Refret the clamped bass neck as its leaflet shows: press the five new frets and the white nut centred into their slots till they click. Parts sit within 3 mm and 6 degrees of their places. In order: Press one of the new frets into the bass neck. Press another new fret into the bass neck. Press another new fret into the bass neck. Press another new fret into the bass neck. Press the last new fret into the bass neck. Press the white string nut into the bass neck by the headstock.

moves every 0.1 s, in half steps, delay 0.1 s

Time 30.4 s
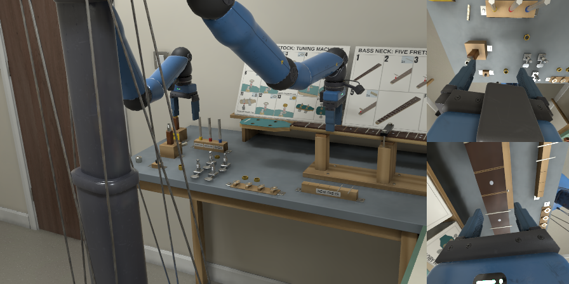C519 R596636675500600500451500413068e544573615 L467638736500600500577500436094e432596666

R493478431
R492494411
R491512403
R493540408
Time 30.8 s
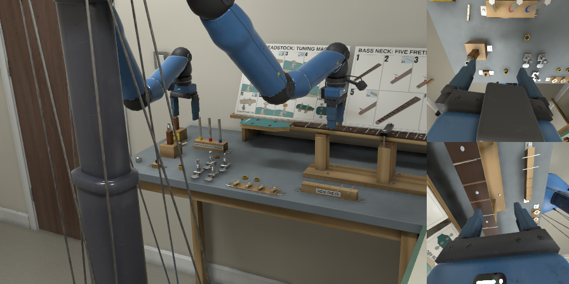C519 R595630662500600500451500413068e539583605 L467638737500600500577500436094e432596666

R494564421
R495578431
R494582435
R495582437
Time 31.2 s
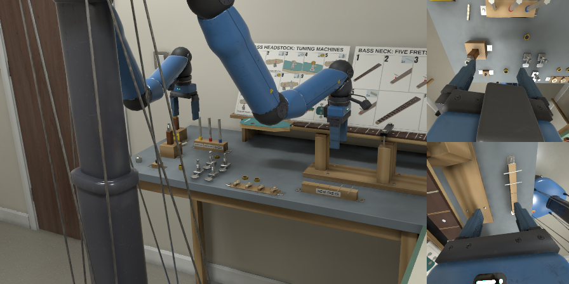C519 R593642644500600500451500413068e533593592 L467638736500600500577500436094e432596666

R495580439
R495574454
R496564472
R499546488
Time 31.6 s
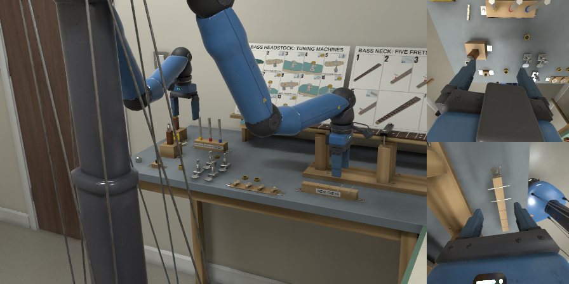C519 R592660632499600500451500413068e528597584 L467638736500600500577500436094e432596666

R499530496
R500514500
hold
hold
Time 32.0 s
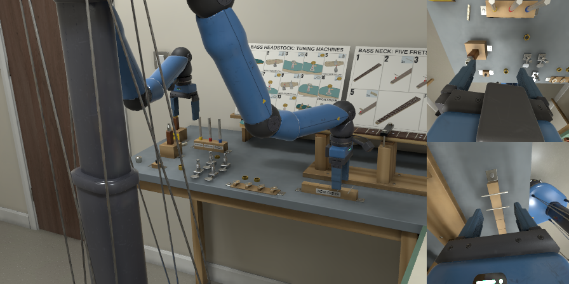C519 R592668630499600500451500413068e528597584 L467638736500600500577500436094e432596666

hold
R500512500
R501526502
R501524502
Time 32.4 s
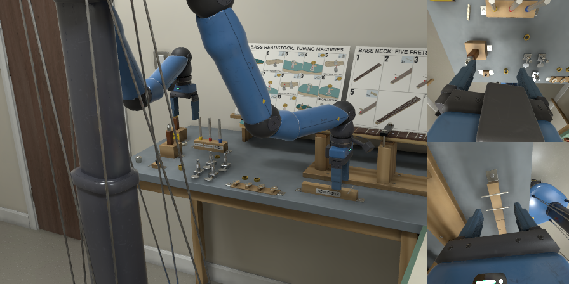C519 R592669630500600500451500413068e528597584 L467638736500600500577500436094e432596666

R500514500
R500506500
hold
hold
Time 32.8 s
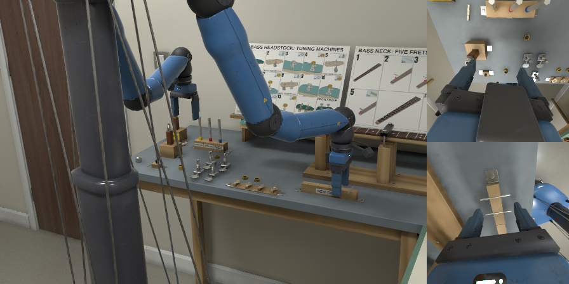C519 R592673630500600500451500413068e529597585 L467638736500600500577500436094e432596666

hold
hold
R500500500500500500476
hold
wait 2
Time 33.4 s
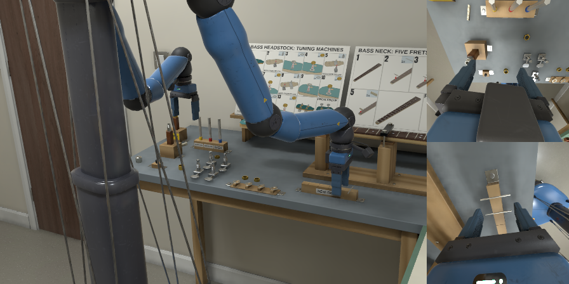C519 R592673630500600500451500413068e529597585 L467638736500600500577500436094e432596666

hold
hold
R500490500
R500478500
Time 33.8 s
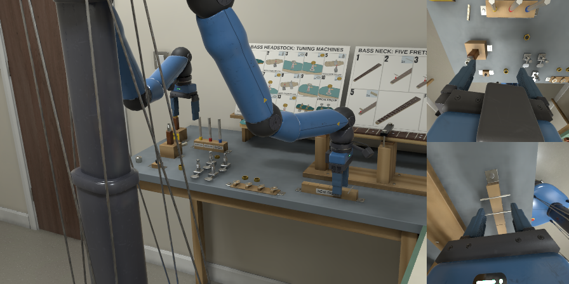C519 R592673630500600500451500413055e529597585 L467638736500600500577500436094e432596666

R501460502
R503440510
R506428523
R511420539
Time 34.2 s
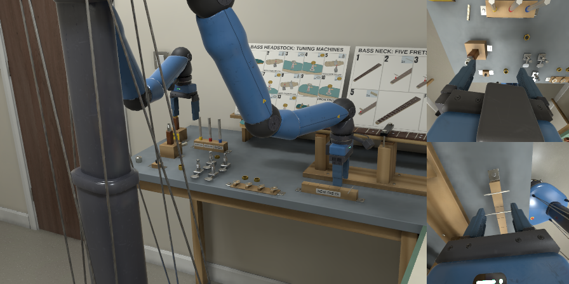C519 R592664631500600500451500413055e528597584 L467638736500600500577500436094e432596666

R514418550
R516418556
R518418557
R519420559
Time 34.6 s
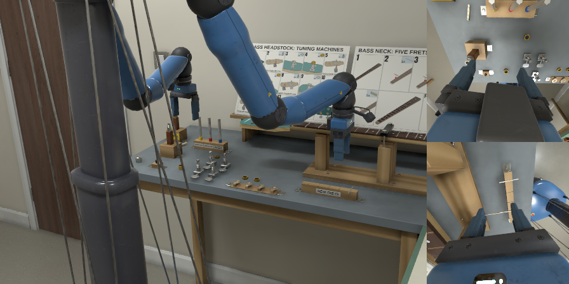C519 R595646642500600500451500413055e533593591 L467638736500600500577500436094e432596666

R521436567
R525458580
R525480582
R520498573
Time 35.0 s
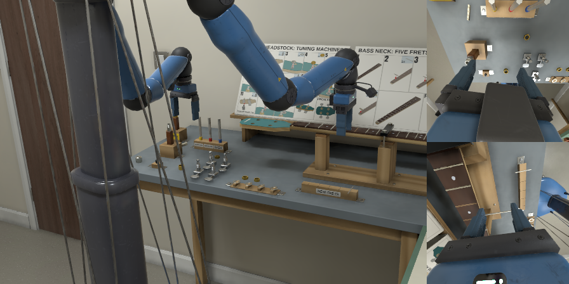C519 R600632657499600500451500413055e542582603 L467638736500600500577500436094e432596666

R516508556
R513508538
R507504519
R502500506
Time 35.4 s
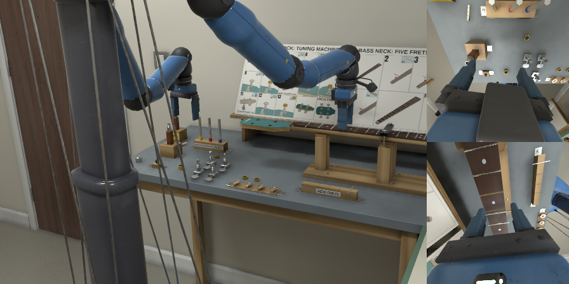C519 R604633670499600500451499413055e548571613 L467638737500600500577500436094e432596666

hold
hold
hold
R500508500
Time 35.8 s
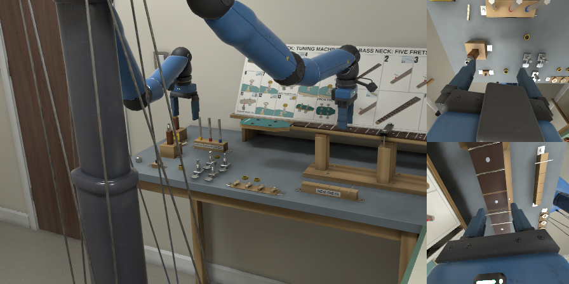C519 R604633671500600500451500413055e549570614 L467638736500600500577500436094e432596666

R499514498
R499514498
R499512498
R500510500
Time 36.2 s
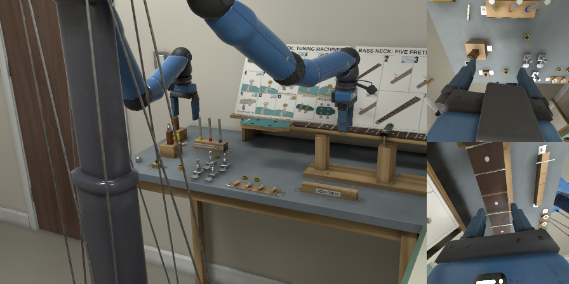C519 R604636671500600500451500413055e549570614 L467638736500600500577500436094e432596666

R500514500
R500522500
R499528498
R500526500
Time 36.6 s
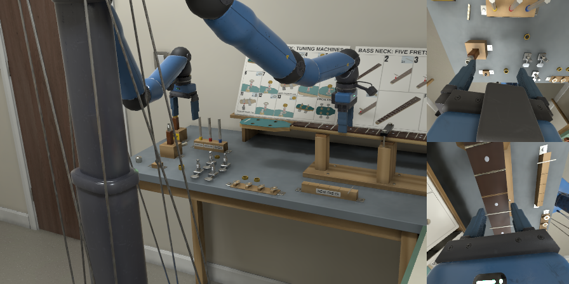C519 R605637671500600500451500413055e549569614 L466637736500600500577500436094e432596666

hold
hold
hold
R500506500
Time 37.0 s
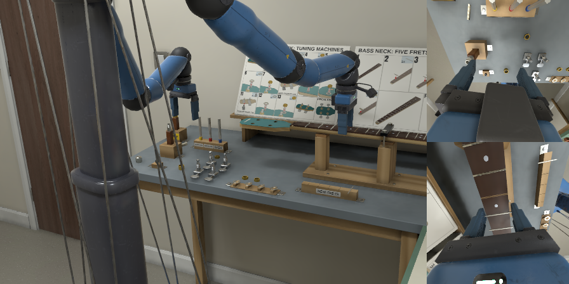C519 R605638671500600500451500413055e549569614 L466638736500600500577500436094e432596666

R500496500
R500494500
hold
hold
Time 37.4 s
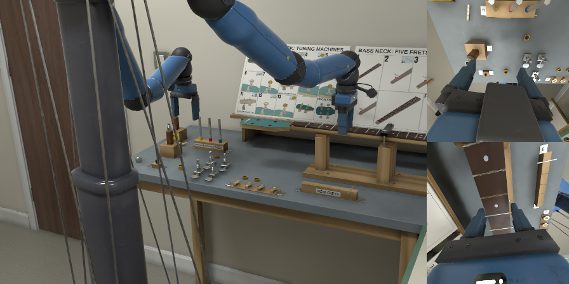C519 R605638671499600500451499413055e549570614 L467638737500600500577500436094e433597666

R500494500501500498513
R500496500
hold
hold
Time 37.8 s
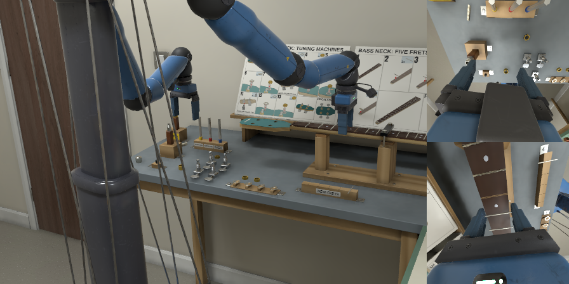C519 R605638671500600500451500413061e549570614 L467638737500600500577500436094e432596666

R499498498
R500496500
R500496500
R500492500
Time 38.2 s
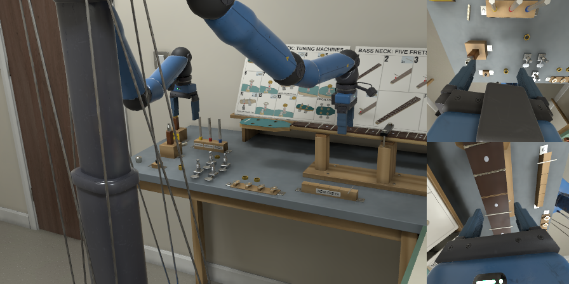C519 R605637671500600500451500413068e549570614 L467638736500600500577500436094e432596666

R498480494
R498470486
R496470462
R492478434
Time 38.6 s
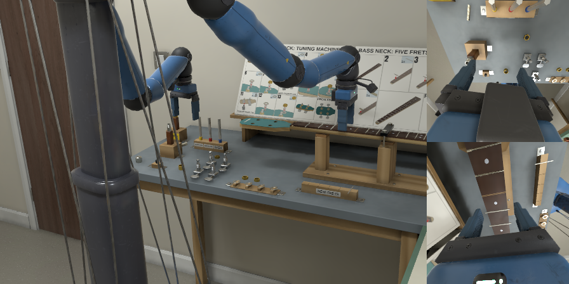C519 R605633669500600500451501413068e548572612 L467638737500600500577500436094e432596666

R490494411
R488514404
R490542411
R491564424
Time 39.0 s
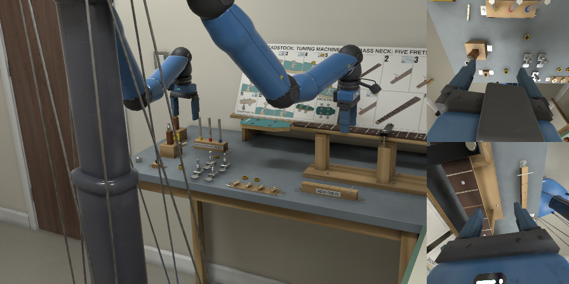C519 R602631652501600501451501413068e542584600 L467638736500600500577500436094e432596666

R491576432
R492580436
R493582438
R494580441
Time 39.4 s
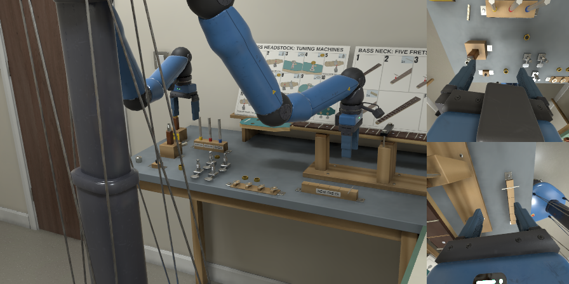C519 R600647636500600501451501413068e535593589 L467638736500600500577500436094e432596666

R494574456
R496564472
R499546488
R499530498
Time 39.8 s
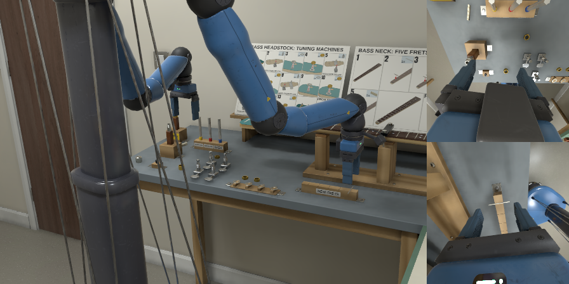C519 R599662627500600500451500413068e532596584 L467638736500600500577500436094e432596666

hold
R500502500
hold
hold
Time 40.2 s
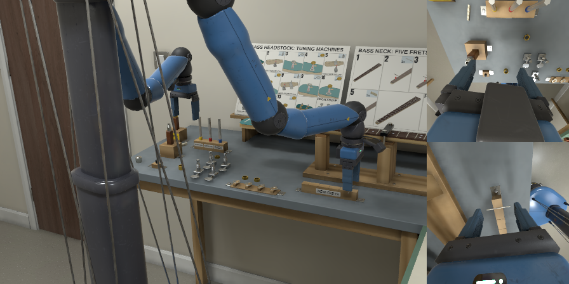C519 R599668626500600500451500413068e532596584 L467638737500600500577500436094e432596666

R500514500
R500526500
R500524500
R500514500
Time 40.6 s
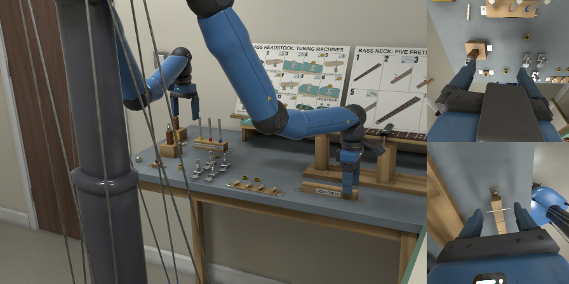C519 R599671626500600500451500413068e533595584 L467638736500600500577500436094e432596666

R498506501
hold
hold
hold
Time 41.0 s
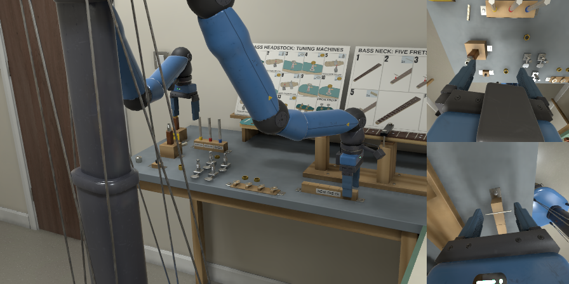C519 R599673626500600500451500413068e533595585 L467638736500600500577500436094e432596666

R500500500500500500476
hold
hold
hold
hold
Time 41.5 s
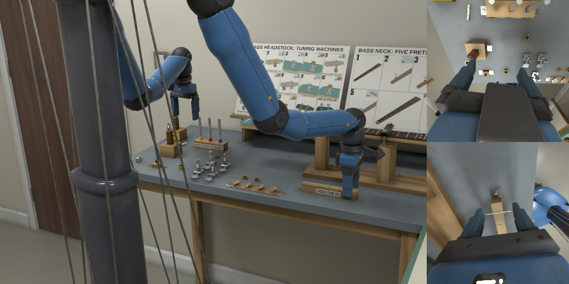C519 R599673626500600500451500413056e533595585 L467638736500600500577500436094e432596666

hold
R499496498
R499484498
R500470500
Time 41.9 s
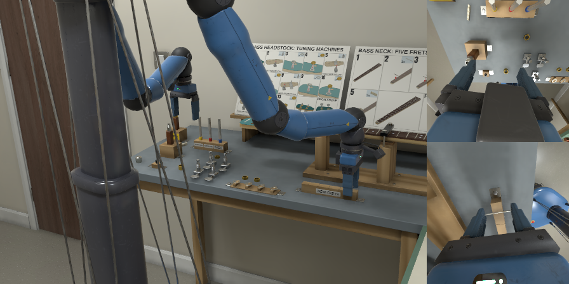C519 R599672626500600500451500413055e533595585 L467638736500600500577500436094e432596666

R502450508
R505434517
R511424530
R515418546
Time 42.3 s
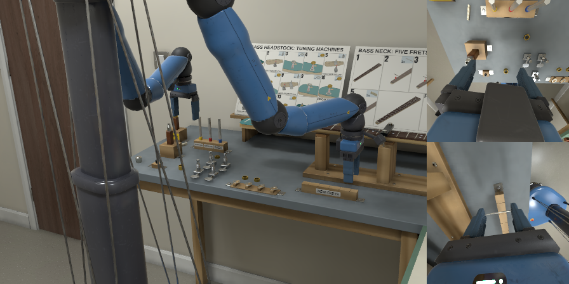C519 R600660629501600500451501413055e532595585 L467638736500600500577500436094e432596666

R517416553
R519418555
R520420557
R519426561
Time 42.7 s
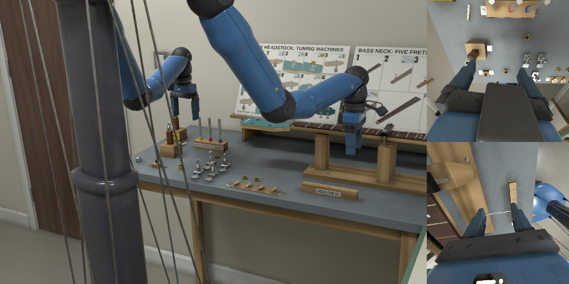C519 R604642640500600500451500413055e539590592 L467638736500600500577500436094e432596666

R522444573
R527468582
R526490578
R523504566
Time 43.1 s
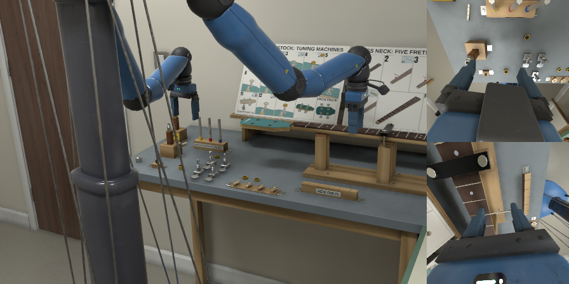C519 R610632657500600500451500413055e548578604 L467638736500600500577500436094e432596666

R515508546
R510506528
hold
R501498502
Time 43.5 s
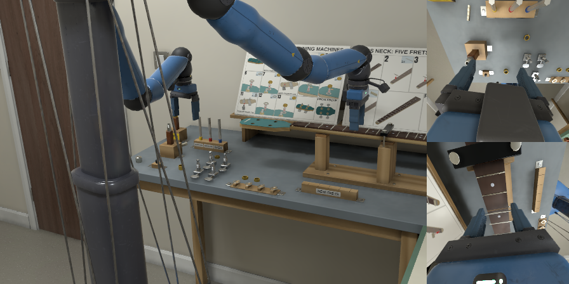C519 R613633666500600500451500413055e553567612 L467638737500600500577500436094e432596666

hold
hold
R500510500
R500518500
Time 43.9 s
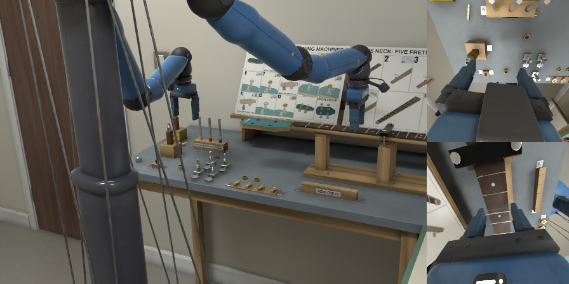C519 R613633666500600500451500413055e554566612 L467638736500600500577500436094e432596666

R500514500
R499510498500502500500
R499510498
R500514500500500500500
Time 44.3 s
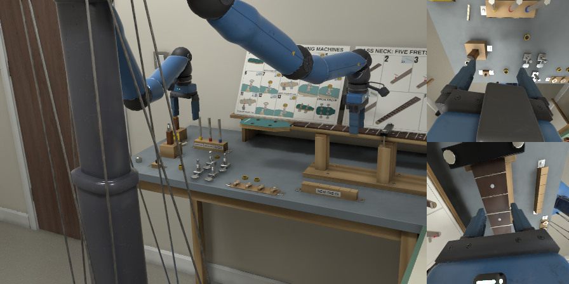C519 R613636666500600500450500413055e554566613 L467638736500600500577500436094e432596666

R499522498
R499528498
R500528500
hold
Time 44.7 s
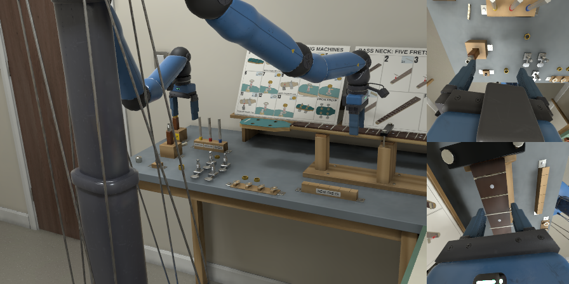C519 R613637666501600501450501413056e555564613 L466637736500600500577500436094e432596666

hold
hold
R500506500
R500496500
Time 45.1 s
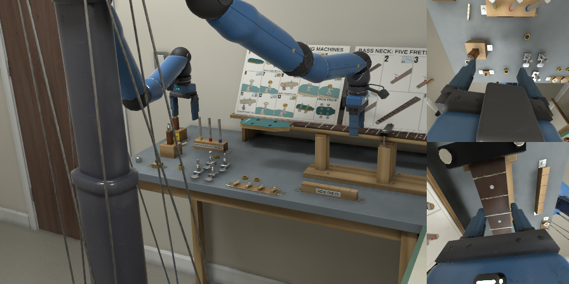C519 R613638666500600500450500413055e555564614 L466637736500600500577500436094e432596666

R498494501
hold
R500494500
hold
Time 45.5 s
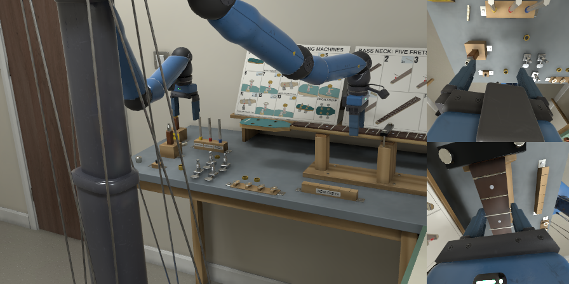C519 R613638666500600500450500413055e554566613 L467638737500600500577500436094e433597666

R500494500500500500513 L498500501500500500460
L500500500500500500460
R500496500 L499498498500500500460
hold
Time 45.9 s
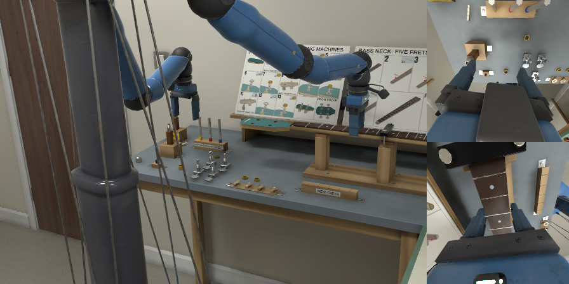C519 R613638666500600500450500413055e554565613 L467638737500600500577500436091e433596667

L498500499500500500460
R498500499 L498500501500500500466
R500498500 L499500502
R500496500 L497500513500502500500
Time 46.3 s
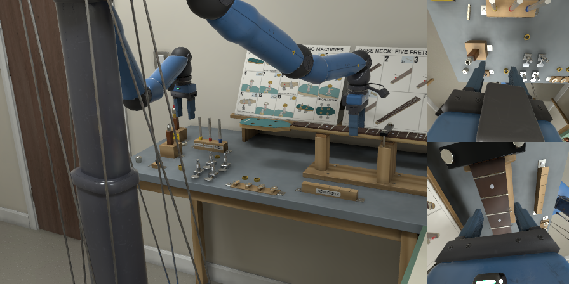C519 R613637666500600500450500413068e554565613 L467638736500600500577500436054e432596666

R500492500 L495500528500504500500
R498482499 L490502546500506500500
R495472497 L484502563500506500500
R481472485 L480502578500506500500
